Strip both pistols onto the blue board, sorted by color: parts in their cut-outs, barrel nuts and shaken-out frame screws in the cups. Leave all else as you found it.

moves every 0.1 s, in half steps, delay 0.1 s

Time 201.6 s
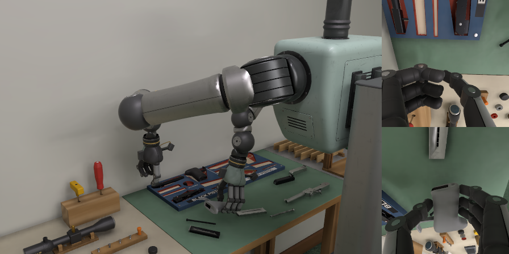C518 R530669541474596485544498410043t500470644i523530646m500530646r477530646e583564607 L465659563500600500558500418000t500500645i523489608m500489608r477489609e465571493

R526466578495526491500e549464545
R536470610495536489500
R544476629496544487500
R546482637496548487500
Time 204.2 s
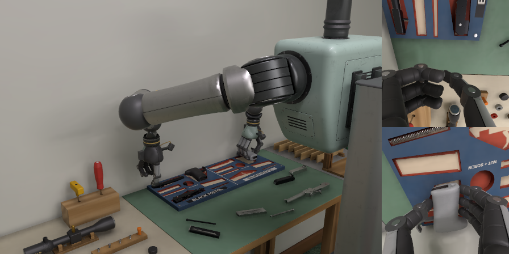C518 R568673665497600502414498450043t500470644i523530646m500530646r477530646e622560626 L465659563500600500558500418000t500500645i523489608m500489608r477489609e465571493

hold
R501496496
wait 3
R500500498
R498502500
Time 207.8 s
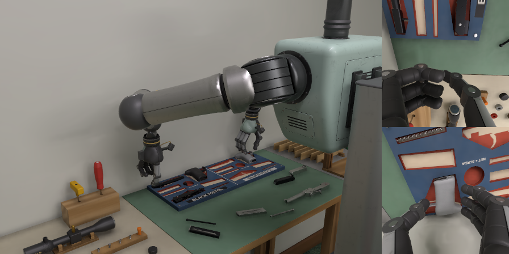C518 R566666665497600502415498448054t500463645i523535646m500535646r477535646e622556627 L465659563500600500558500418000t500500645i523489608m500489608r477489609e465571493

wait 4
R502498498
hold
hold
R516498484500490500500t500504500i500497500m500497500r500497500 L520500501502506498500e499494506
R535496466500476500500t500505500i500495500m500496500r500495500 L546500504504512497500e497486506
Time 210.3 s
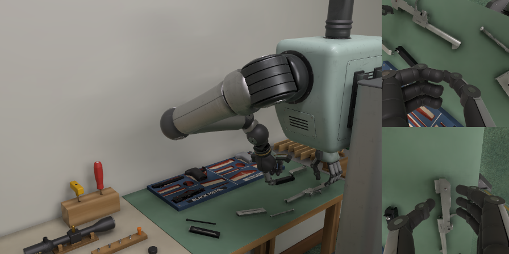C518 R634674599500600501562500422036t500473645i523527646m500526646r477526646e692556610 L582665578536589528455542421000t500500645i523489608m500489608r477489609e489589520

L637516514526534499500e579524547
L631516513526532499500e580524539
L592512508520522501500e559516526
L554508503514514500500
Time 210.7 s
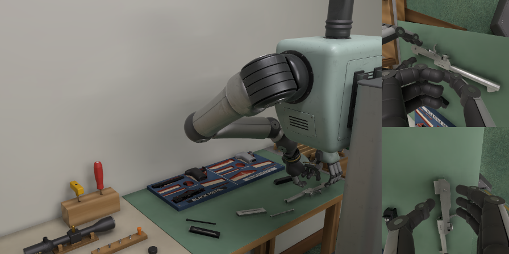C518 R634674599500600501562500421036t500473645i523527646m500526646r477526646e692556610 L608668581543584533439554442000t500500645i523489608m500489608r477489609e507595531

L522504501
L504500499502502498500
hold
hold
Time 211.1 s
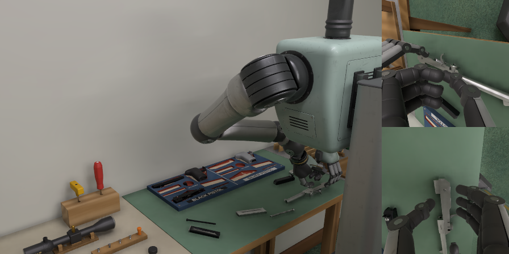C518 R633674599500600501562500421036t500473645i523527646m500526646r477526646e692556610 L616669582545582535435557450000t500500645i523489608m500489608r477489609e512596532

hold
hold
L498500498
L497500496
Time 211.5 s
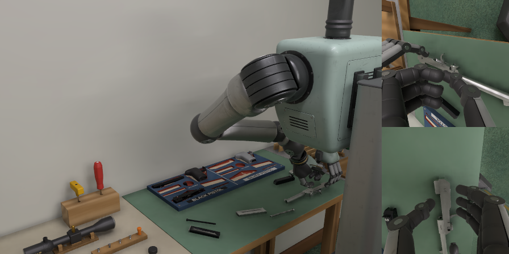C518 R634674599500600501562500421036t500473645i523527646m500526646r477526646e692556610 L616669582545582535435557450000t500500645i523489608m500489608r477489609e511596532

L497500496
hold
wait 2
R501500496
R501504494
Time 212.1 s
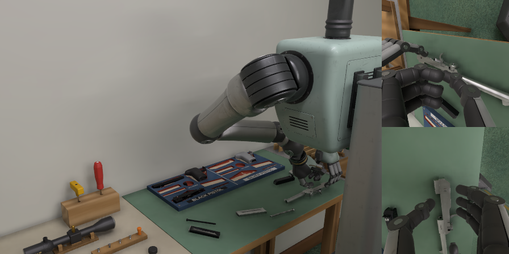C518 R634674599500600501562500421036t500473645i523527646m500526646r477526646e692556610 L615669582545582535435557450000t500500645i523489608m500489608r477489609e511596532

R501506494
R503506494
R503506496
R500508498
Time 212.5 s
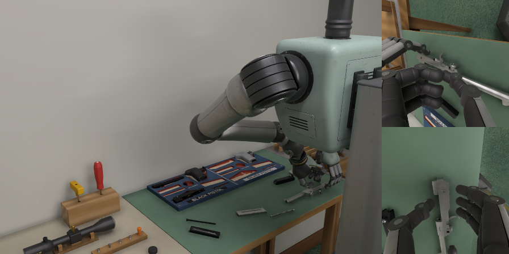C518 R634676599500600501562500421036t500473645i523527646m500526646r477526646e692557610 L615669582545582535435557450000t500500645i523489608m500489608r477489609e511596532

R498510498
R499510496
R501508496
R500508498
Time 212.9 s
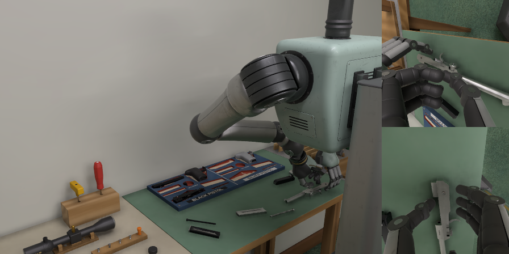C518 R634678599500600501562500421036t500473645i523527646m500526646r477526646e690558611 L615669582545582535435557450000t500500645i523489608m500489608r477489609e511596532

R500510498
R501510496
R501508496
R500508498
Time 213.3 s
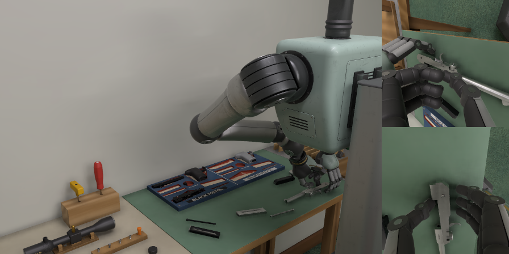C518 R634680599500600501562500421036t500473645i523527646m500526646r477526646e689559611 L615669582545582535435557450000t500500645i523489608m500489608r477489609e511596532

R500498498
Rt500499501r500500501
hold
hold
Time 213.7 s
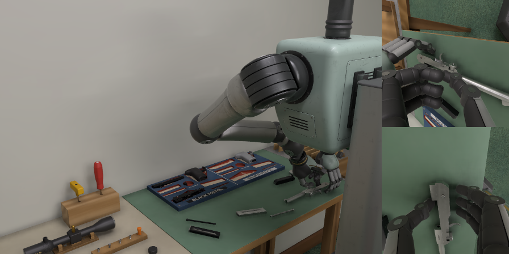C518 R634680599500600500562500421036t500472645i523527646m500526646r477526646e690559611 L615669582545582535435557450000t500500645i523489608m500489608r477489609e511596532

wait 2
R498496498500500500500i500499500m500499500r500498500 L502502498
Rt500501500i500495500m500495500r500495500 L506506501
R500496498i500492500m500492500r500491500 L513512506
Ri500489500m500490500r500489500 L517516506
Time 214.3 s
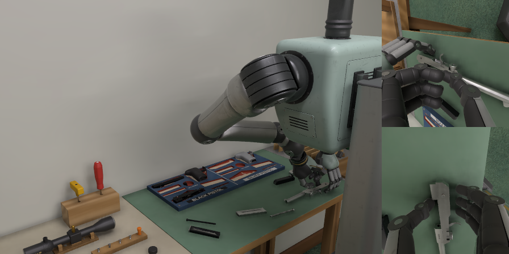C518 R634680599500600500562500421035t500472645i523526646m500525646r477524647e690559611 L616670582545582535435557450000t500500645i523489608m500489608r477489609e512596532

Ri500492500r500496500 L516514504
Rt500512497i500498499m500498499r500498498 L508508503
Rt500522492i500496497m500495497r500495496
Rt500529487i500492495m500492495r500490495
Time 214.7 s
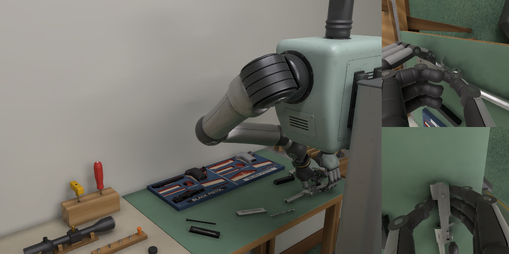C518 R634680599500600500562500421025t500473645i523516646m500516646r477516646e690559611 L619673584545582535435557449000t500500645i523489608m500489608r477489609e515598533

Rt500523490i500490496m500490496r500489496 L501498496
Rt500517493i500491497r500489497
Rt500512496i500493499m500492498r500491498
hold
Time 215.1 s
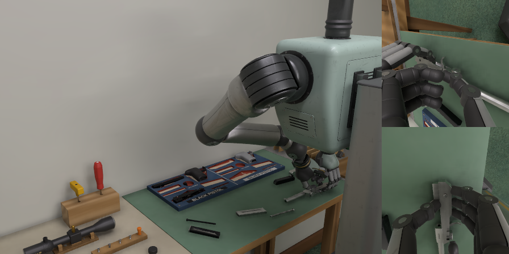C518 R634680599500600500562500421015t500484642i523516645m500517645r477516645e690559611 L619673584545582535435557449000t500500645i523489608m500489608r477489609e516598533

hold
Rt500514494i500492497m500491497r500490497
R498498500
R496498499
hold
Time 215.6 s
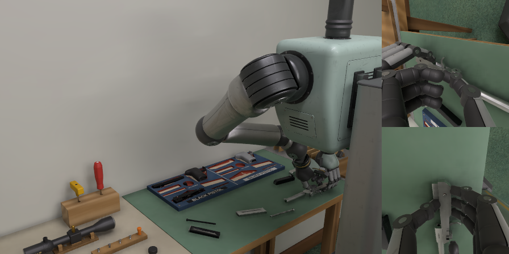C518 R634680599500600500562500421015t500483643i523515645m500516645r477515646e690559611 L619673584545582535435557449000t500500645i523489608m500489608r477489609e516598533

Rt500517493i500491497m500490497r500488496
Rt500520491i500490496m500488496r500487495
Rt500522490i500489496m500487496r500485495
Rm500487495 L500500498
Rt500522489r500485494 L498502500500502500500
L498504500500504500500
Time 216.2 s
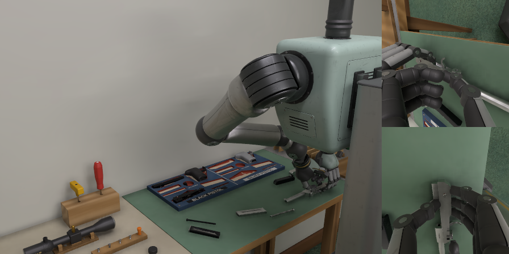C518 R634680599500600500562500422015t500483643i523514645m500516646r477515646e689559611 L619674584545582535435557450000t500500645i523489608m500489608r477489609e516598533

L498506500
L500506498500502500500
L500508498
L498508498
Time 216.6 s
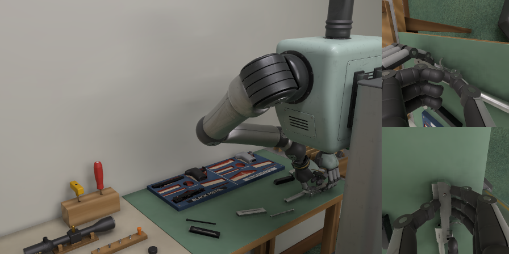C518 R634680599500600500562500422015t500483643i523514645m500516646r477515646e689559611 L619675584546582534434557451000t500500645i523489608m500489608r477489609e516598533

L498510498
L498510498
L500498498
L500496498
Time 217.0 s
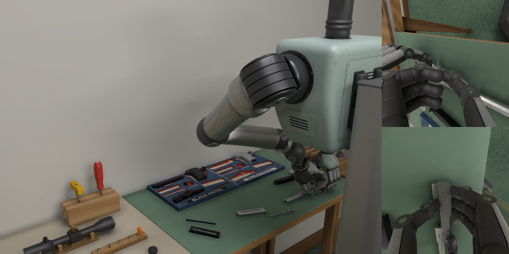C518 R634680599500600500562500422015t500483643i523514645m500516646r477515646e689559611 L619677584546582534434557451000t500498644i523489608m500489608r477489609e516599532

hold
hold
hold
hold
R491498491 L487492488502500500500
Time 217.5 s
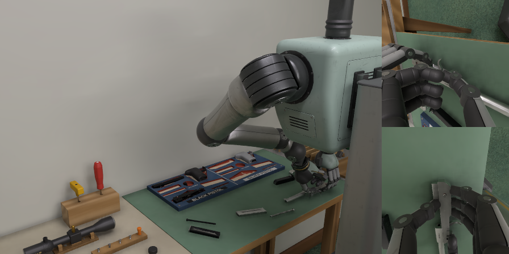C518 R634680599500600500562500422015t500483643i523514645m500516646r477515646e689559611 L619677584546582534434557451000t500499645i523489608m500489608r477489609e516599532

R484498486 L482486484
R493498493 L502488498
R509498505t500517493i500491497m500489496r500488495 L526496518
R515498506t500514495i500493498m500491497r500489496 L526508516500502500500
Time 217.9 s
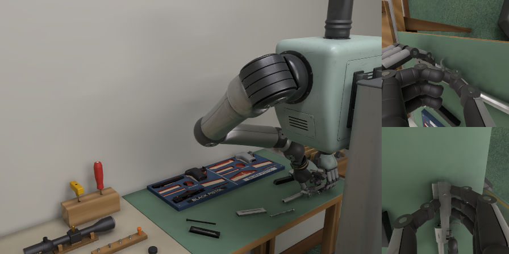C518 R632680598500600500562500421015t500483643i523515645m500516646r477515646e688559612 L619675584546582535434558451000t500499645i523489608m500489608r477489609e514598532

L512516504
L500520498
R496498497 L495518495
R493498495 L489518491t500503501
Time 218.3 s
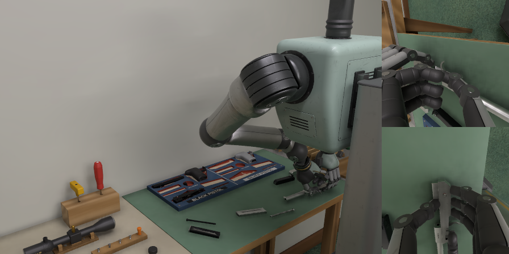C518 R634680599500600500562500421015t500483644i523515646m500515646r477514646e690559611 L621677585546582534434557452000t500496643i523489608m500489608r477489609e518599533

R489500492t500518492i500491496m500490496r500488495 L482514485t500506503
R485498488t500521491i500490496m500488496r500487495 L476512483t500507503e477500491
R484498486t500523489i500488496m500487495r500485494 L474510480e477498491
Ri500489496 L482508485t500509504e487500492
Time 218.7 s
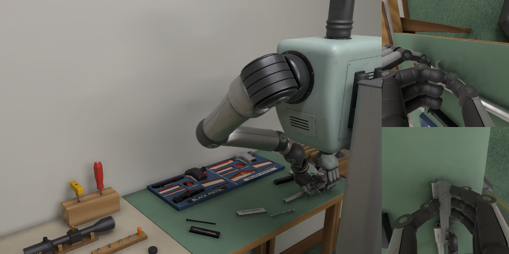C518 R633680598501600500562500421015t500483644i523514645m500515646r477514646e688559612 L618678583546582534434558452000t500493641i523489608m500489608r477489609e516600531

Rt500523489i500488496m500486495 Lt500510505e497502496
Lt500511506
L498508498t500512506
R495498495 L495508495t500513507
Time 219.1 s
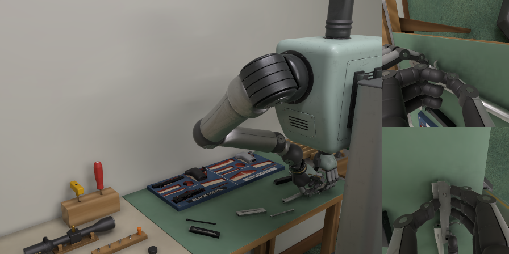C518 R632680597501600500562500421014t500483644i523514646m500515646r477514646e687560613 L617678582547582534434558452000t500493641i523489608m500489608r477489609e513600530

R489498491 L483506488t500514507
R483498488 L474504480t500515507
R485498488 L476494483t500517508
L487486490t500518508
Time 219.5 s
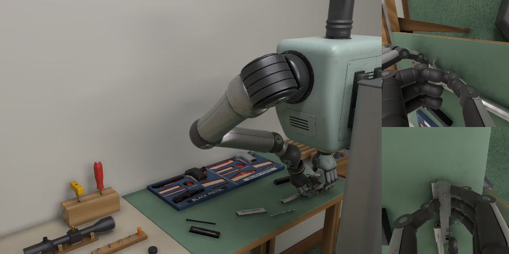C518 R630680596501600500562500421014t500483644i523514646m500515646r477514646e686560613 L614678580546582534434558452000t500496643i523489608m500489608r477489609e511599529

Rt500521490i500489495m500488495r500486494 L497486496t500515506
R502498498t500516494i500492497m500491497r500489496 L500490498
R508498503 L511492506e510492513
R513498508t500517493m500490497r500488496 L524494515t500506502e526494520
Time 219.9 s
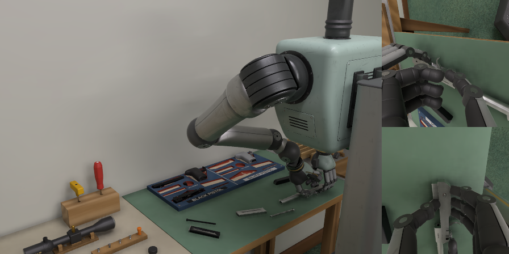C518 R629680596500600500562500421015t500483644i523514646m500515646r477514646e685561614 L613675580546582534434558452001t500508648i523489608m500489608r477489609e509598529

R521498513t500520491i500490497m500489496r500487495 L535498525e540500521
R522498515t500523489i500489496m500487495r500485494 L541504528t500502500e546502520
R517500508t500520491i500490497m500489496r500487495 L528516518t500500499e535506511
R506498501t500523489i500489495m500487495r500486494 L508524503t500499499e514508500
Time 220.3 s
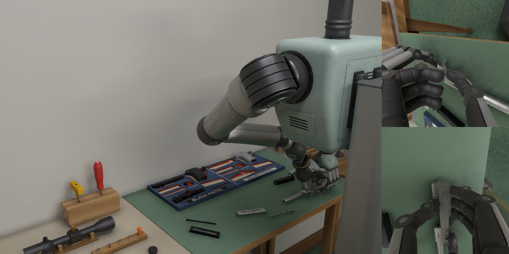C518 R633680599500600500562500421015t500483644i523514646m500515646r477514646e689559612 L621675585546582534434557452003t500510649i523489608m500489608r477489609e517598533

R495498493t500518492i500492496m500490496r500488495 L487522488t500499500
R487500490t500516493i500492497m500491497r500489496 L476516483t500500501
R485498488t500518492m500490496 L472512480t500501501
R482498485t500520491i500490497m500489496r500487495 L469510476t500503502
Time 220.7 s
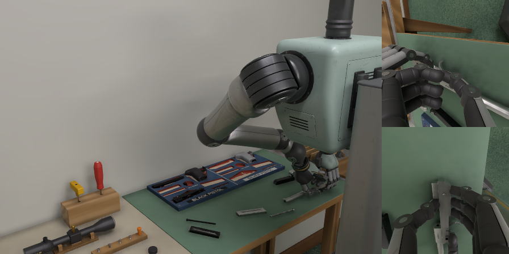C518 R633680598501600500562500421015t500483644i523514646m500515646r477514646e689559612 L619677584546582534434558452000t500499644i523489608m500489608r477489609e517599533

R482498485t500523489i500489496m500487495r500486494 L469508476t500505503
R484498486t500524488i500488495r500485493 L473506478
R489500489 L482492485t500508504
L493480493e489488505
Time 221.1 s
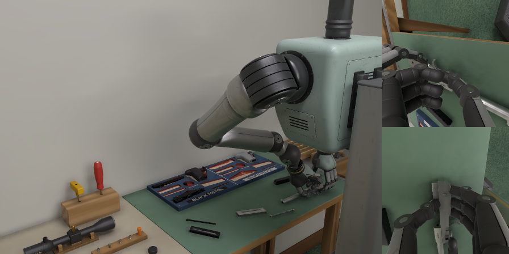C518 R630680596501600500562500421014t500483644i523514646m500515646r477514646e686560613 L613677580546582534434557452000t500497644i523489608m500489608r477489609e510599529

R502498500 L509480505t500506503e506490513
R509498505 L524486515t500499500e524496517
R519498511t500521490i500489496m500488495r500486494 L537496523t500497499e540500521
R522498513t500516493i500493497m500491496r500489496 L543502528e548502520
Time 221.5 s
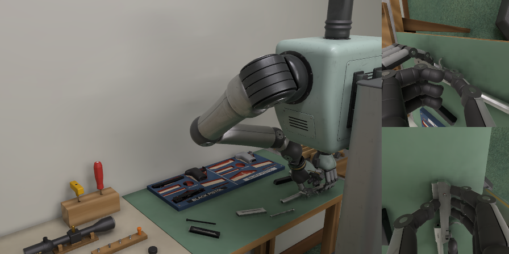C518 R631680597500600500562500421014t500483644i523514646m500515646r477514646e687560613 L616674582546582534434557452000t500503647i523489608m500489608r477489609e511598531

R515498508 L528512518t500498498e535504511
R504498501m500491497 L506520503e512506500
R493498493i500492497 L487514490t500499499e493506493
R487498490 L476508481e479504489
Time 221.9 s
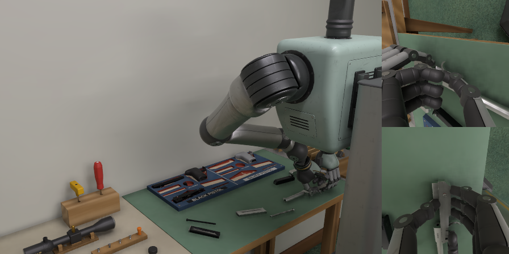C518 R634680599500600500562500421015t500483644i523515646m500515646r477514646e690559611 L621677586546582534434557452000t500498644i523489608m500489608r477489609e518599533

R485498488t500519492i500490497m500489496r500488495 L473506478t500503502e474502486
R485498488t500521490i500489496m500487495r500486494 L473504478t500504502e474500486
R486498486t500524488i500487495m500486494r500485493 L473504478t500505503e474498486
R486498486 L475502478t500506503e476498487
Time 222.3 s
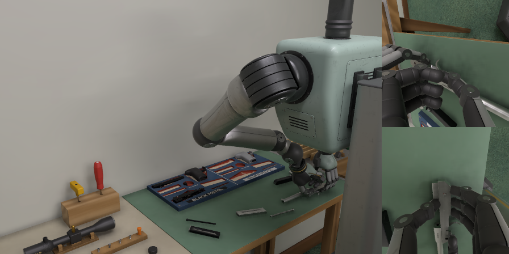C518 R631680597500600500562500421015t500483644i523514646m500515646r477514646e688560612 L616677582546582534434557452000t500496643i523489608m500489608r477489609e513599531

L482492484t500507503e481496493
Rm500487495r500485494 L493480491t500507503e490492501
R504498503t500521490i500489496m500488496r500487495 L509480505e507494509
R511498508t500516493i500492497m500491497r500490496 L524486517t500499500e524496517
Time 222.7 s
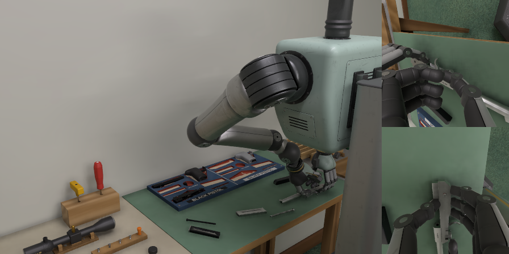C518 R630680596500600500562500421014t500483644i523514646m500515646r477514646e686561613 L613675580546582534434558452000t500502646i523489608m500489608r477489609e509598529

R519498511r500489496 L537498523e540500521
R522498513 L541504528e546502520
R515498508 L528512518e535506511
L508518503e514508500
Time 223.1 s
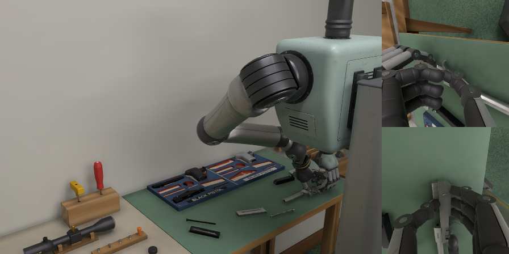C518 R634680599500600500562500421015t500483644i523514646m500515646r477514646e689559612 L621675585546582534434557452000t500501646i523489608m500489608r477489609e517598533

R493498493 L487514488e493506493
R487498488 L476508481t500501500e479502489
R485498488 L473506478e476502487
R485498488t500519492i500491497m500489496r500487495 L475506478t500504501e476500487
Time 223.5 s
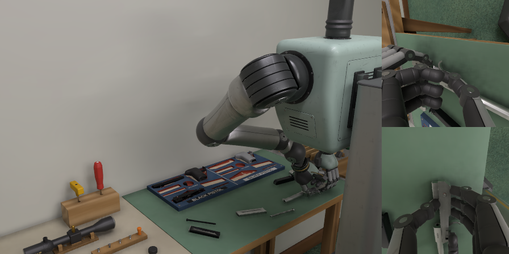C518 R632680598501600500562500421015t500483644i523515646m500515646r477514646e689559612 L618677583546582534434557452000t500497644i523489608m500489608r477489609e516599532

R485498488t500517493m500490496r500488495 L473504478t500505502e474500486
R487498488t500520491i500490496m500488495r500487494 L474500480t500506503e475498489
R491498491t500522490i500488496m500487495r500485494 L482490485t500507504e481494493
Ri500489496r500486494 L493480493e490492501
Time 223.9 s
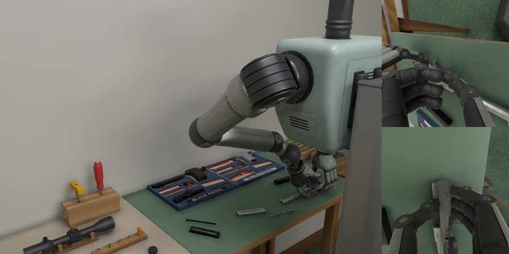C518 R630680596500600500562500421015t500483644i523515646m500515646r477514646e686560613 L614677580546582534434558452000t500497643i523489608m500489608r477489609e510599530

R504498501t500516493i500492497m500491497r500489496 L509482505t500504502e507494509
R511498506 L524488515t500499500e524498517
R519498513 L537496523t500498499e540500521
R522498515 L541502528e546502520
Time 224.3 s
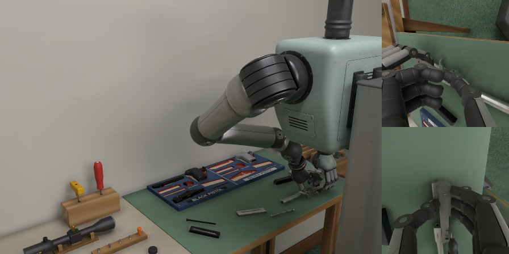C518 R631680597500600500562500421015t500483644i523514646m500515646r477514646e687560613 L616674582546582534434558452000t500502646i523489608m500489608r477489609e512598531

R515500508 L528512518e535504511
L508520503e514508500
R495498493t500517493m500490496r500488495 L489514489e493506493
R489498489t500520491i500490496m500488495r500487494 L476508481e479502489
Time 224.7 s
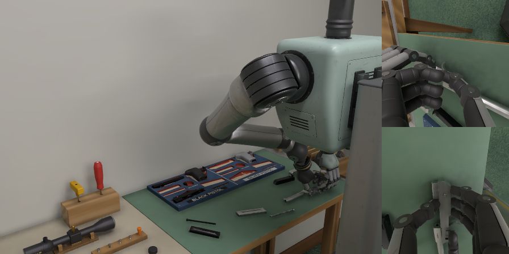C518 R634680599500600500562500421015t500483644i523514646m500515646r477514646e689559611 L621677585546582534434558452000t500498644i523489608m500489608r477489609e518598534

R485498488t500519492m500489496r500487495 L473506478e474500486
R485498488t500516493i500492497m500491496r500489495 L473504478t500504502e472500486
R485498488t500519492i500491497m500489496r500488495 L473504478e474500486
R487498488t500517493m500490497 L474504480t500506503e476500487
